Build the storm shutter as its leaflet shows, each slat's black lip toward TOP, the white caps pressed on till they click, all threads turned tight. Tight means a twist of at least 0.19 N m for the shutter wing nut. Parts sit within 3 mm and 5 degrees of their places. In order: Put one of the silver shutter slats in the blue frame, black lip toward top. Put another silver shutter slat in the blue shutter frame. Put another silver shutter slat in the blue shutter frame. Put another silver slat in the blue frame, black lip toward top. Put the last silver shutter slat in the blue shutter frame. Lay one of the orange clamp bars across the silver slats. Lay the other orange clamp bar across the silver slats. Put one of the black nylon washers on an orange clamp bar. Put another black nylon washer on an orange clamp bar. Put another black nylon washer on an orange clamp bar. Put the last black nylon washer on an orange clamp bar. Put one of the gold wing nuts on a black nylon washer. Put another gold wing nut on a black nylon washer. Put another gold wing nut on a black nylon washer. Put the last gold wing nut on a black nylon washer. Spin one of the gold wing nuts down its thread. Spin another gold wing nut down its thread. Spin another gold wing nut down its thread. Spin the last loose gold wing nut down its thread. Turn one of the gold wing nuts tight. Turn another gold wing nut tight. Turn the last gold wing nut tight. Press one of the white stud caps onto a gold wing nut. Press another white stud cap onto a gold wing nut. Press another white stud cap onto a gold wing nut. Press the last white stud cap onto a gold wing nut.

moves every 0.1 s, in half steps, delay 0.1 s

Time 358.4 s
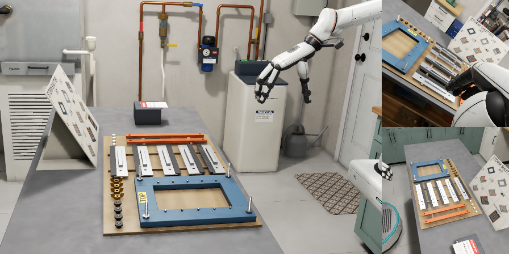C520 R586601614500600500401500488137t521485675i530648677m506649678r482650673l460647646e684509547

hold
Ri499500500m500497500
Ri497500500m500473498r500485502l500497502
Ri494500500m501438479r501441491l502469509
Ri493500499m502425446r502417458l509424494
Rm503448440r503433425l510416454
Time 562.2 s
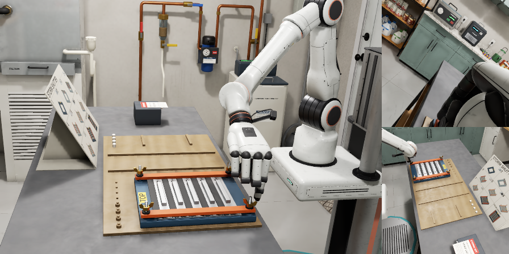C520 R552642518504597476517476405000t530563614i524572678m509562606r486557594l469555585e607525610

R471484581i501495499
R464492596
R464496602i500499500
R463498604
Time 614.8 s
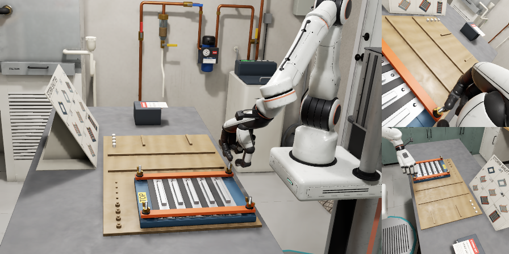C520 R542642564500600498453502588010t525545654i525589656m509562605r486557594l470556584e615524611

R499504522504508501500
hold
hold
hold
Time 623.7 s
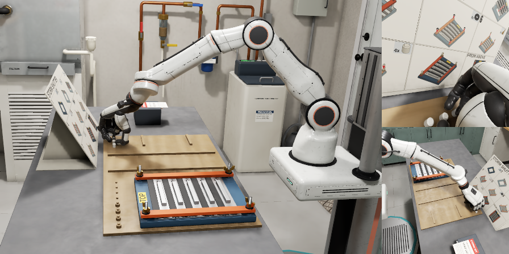C520 R436662637499600500418500557008t525545655i525587656m509562605r486557594l469556584e559548621

Ri501496501
Rt500503500i501496501
Rt499503500i500496501
Rt500503500i500496501
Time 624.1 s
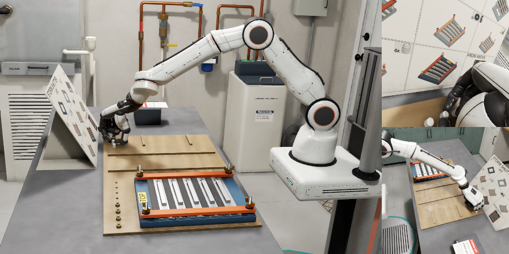C520 R436663637499600500418500557002t525549655i526583656m509562605r486557594l469556584e559548621

Rt500499500i500499501
Rt500502498i500498499m500500499r500500499l501500499
Rt501507496i501494497m500499495r500500496l501500496
Rt501510495i501492495
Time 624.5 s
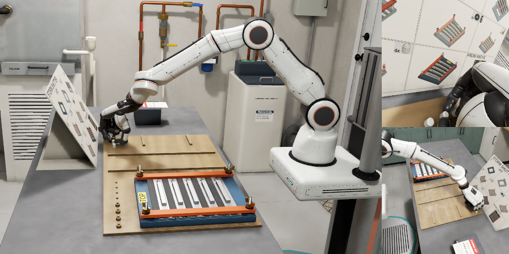C520 R437663637500600500418500557000t524550654i526580655m509562604r486557592l470556583e559548621

Ri501493497m500500495r500500496l501501496
R504502501t501509497i501492497m500500495r500500496l501501496
Rr500500496
Rm500500496r500501496l500501497
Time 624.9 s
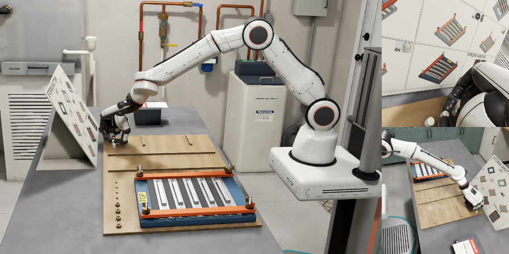C520 R437663637500600500418500557000t524551653i526580655m509561597r486557587l470557578e559548621

Rm500500496r499501496l500501497
R504500501
R504492499m500501496r499501497l500501497
R505482495
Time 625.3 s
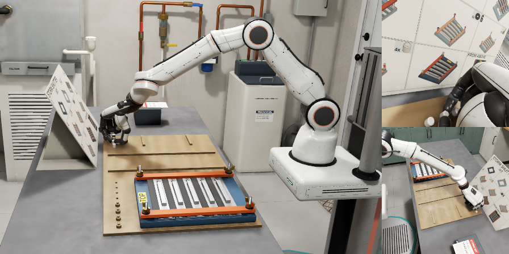C520 R437662637500600500418500557000t524552654i526580655m510562592r486557582l470558574e559548621

R511468479t501507497i501493497m500501497r500502498l500501498
R520462458t501504499i501496499m500502498r500502498
R532466432t501502499i501497499
R540474413t501504499i501496498r499502499
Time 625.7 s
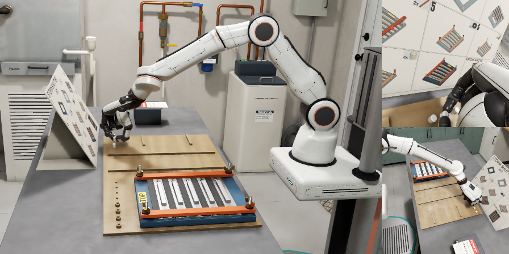C520 R440656631499600500418500557000t524551654i526580656m510564589r486559580l469559572e563545619

R544476401t501505498i501494497
R544478401t501506497
R546478401t501507497i501493496
R546480401t501508497i501492496
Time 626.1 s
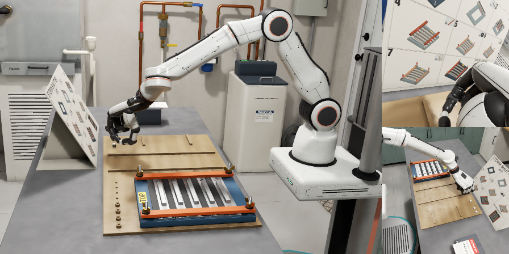C520 R450651607499600500418499557000t524551654i526580656m510564589r485561580l469559572e573538610

R544478401t501509497
R544478399i502491496
R545478397t501510496
R546478399
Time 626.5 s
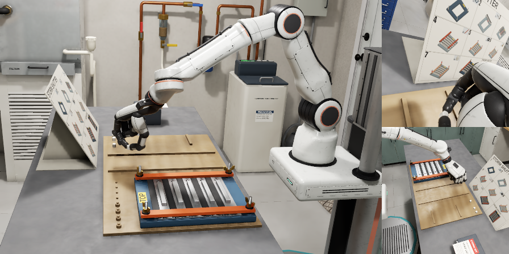C520 R460646585499600500418499557000t524552654i526580656m510564589r485561580l469559572e579536603

R546478399
R544480401
R539484410
R535490424
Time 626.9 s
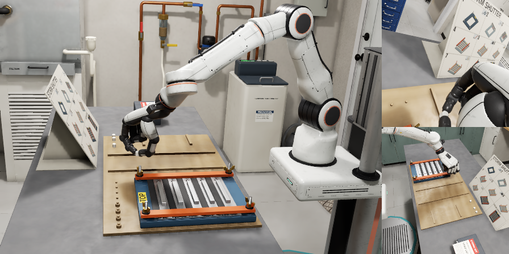C520 R469642563499600501418499557000t524552654i527580656m510564589r485561580l469559572e583535597

R523496449
R511502475
R505502493
Rt502507497i501492496
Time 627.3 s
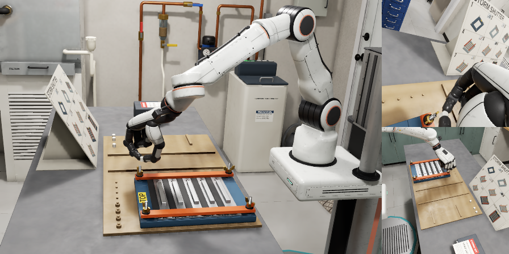C520 R472642556500600501418500557000t524552654i527580656m510564589r485561580l469559572e583536594

Rt501504499i500495498r500501499
Rt501503499
hold
hold
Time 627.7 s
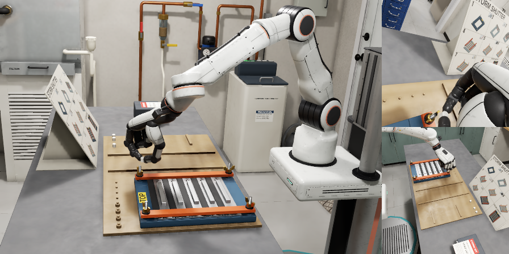C520 R472642555500600500418500557000t524551655i526580656m510564589r485561579l469559572e583536594

R501498504
hold
R501498504
hold
hold
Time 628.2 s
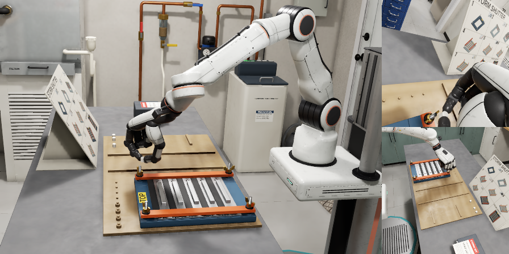C520 R472642556500600500418500557000t524551655i526580656m510564589r486561579l469559572e583536594

hold
R497502494
R492506487
R493510491
R496508499
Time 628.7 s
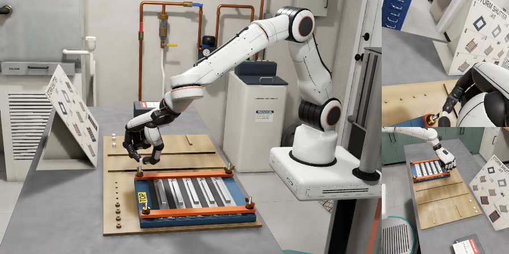C520 R471643554500600500418500557000t524551655i526580656m510564589r486561579l469559572e581537593

R499506506
R499506508
R499506506
R502506502
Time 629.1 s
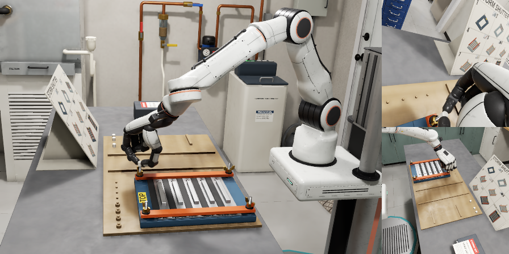C520 R470645554500600500418500557000t524551655i526580656m510564589r486561579l469559572e580538592

R502502502
hold
hold
R502498502
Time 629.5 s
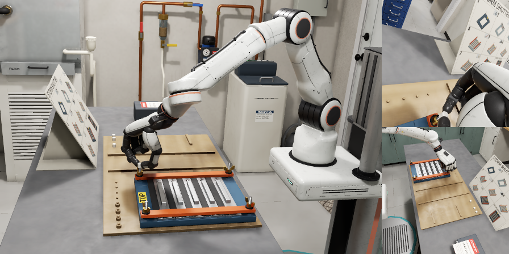C520 R470646554500600500418500557000t524550655i526579656m510564589r486561579l469559572e580538592

R502500500
R502504500
R502508500
R502512500
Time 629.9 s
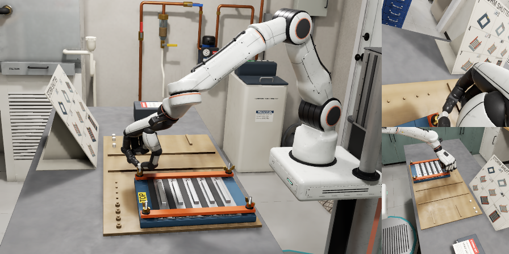C520 R470647554500600500418500557000t524550655i526579656m510564589r486561579l469559572e580538592

R502516502t501506498
R502514502t501507498i501494497
R502512502t501508498i501493497
R502506502t501509497
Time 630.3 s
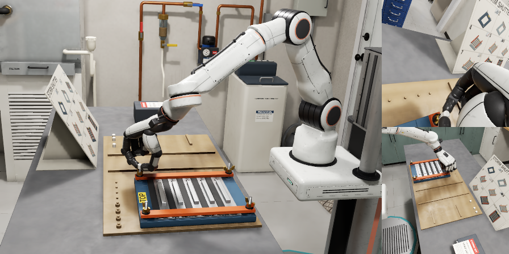C520 R470648554500600500418500557000t524551654i526579655m510564589r486561579l469559572e579538592

R502500502t502509497i502491496
R502494502t502510497
R502488502
hold
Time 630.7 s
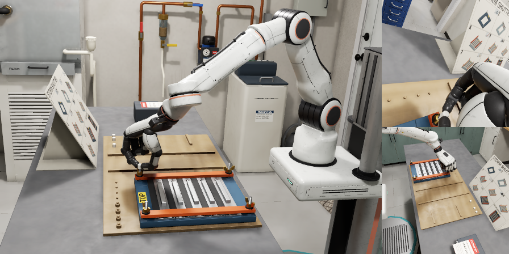C520 R471647554500600500418500557000t524551655i527579656m510564589r486561579l469559572e580538592

R502490500t502509496i501492495
Rt501510495i501491494
Rt502510495
Ri502490495
hold
Rt501508496i501493496
Rt500503499i500497499
Rt500499500i500500499
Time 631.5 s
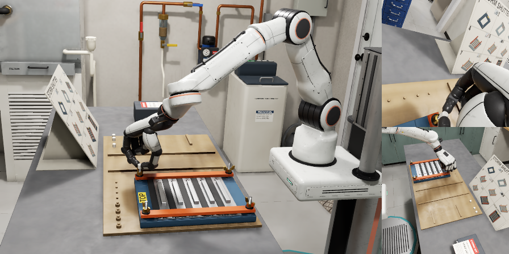C520 R471647554500600500418500557000t524551655i526580657m510564589r486561579l469559572e580538592

R502494502t500499500i500501499
Rt500498499i500501499
Rt501498499i500502499
Rt500495500i499506500m500499503r500499502l500499502
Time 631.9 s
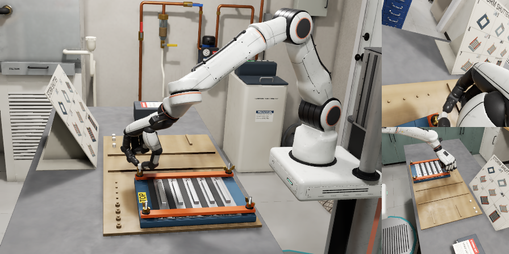C520 R471646554500600500418500557003t524549655i526582656m510564589r486561579l469559572e580538592

Rt500494500i499508500m500499508
Rt500496500m499499508r500497508l501497507
Rm499500509r500498505l501499504
Rm500499508r500496506l501498507
